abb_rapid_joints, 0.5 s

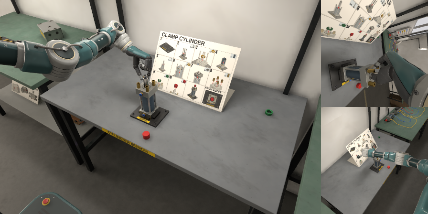R joints 54 24 -50 47 6 -92 58, 639 -364 197, -39 -31 -87, 62 -79 0, 1, tips 15 35 124, 16 58 125, 7 44 65, -10 40 57, -22 40 52. Torso joints 900. Base. Camera -12 -885 771, 61 42 -67, 53 -85 -6
MoveAbsJ [54.4,23.7,-50.2,46.9,5.6,-91.9,57.5], vmax, fine, tool0;
g_MoveTo 1.2;
Set_thumb [14.9,34.7,124.0];
Set_index [15.9,57.9,125.0];
Set_middle [6.6,43.8,64.7];
Set_ring [-9.7,40.5,57.4];
Set_little [-21.6,40.1,51.8];
Set_torso [900.2];
Set_base [0.0,0.0,0.0];

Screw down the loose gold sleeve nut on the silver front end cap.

MoveAbsJ [46.5,38.1,-54.5,71.8,10.4,-77.9,42.6], vmax, fine, tool0;
g_MoveTo 6.0;
Set_thumb [15.0,30.8,124.3];
Set_index [15.8,60.9,125.5];
Set_middle [6.6,43.8,65.7];
Set_ring [-9.8,40.6,57.3];
Set_little [-21.6,39.1,52.8];
Set_base [0.2,0.0,0.0];
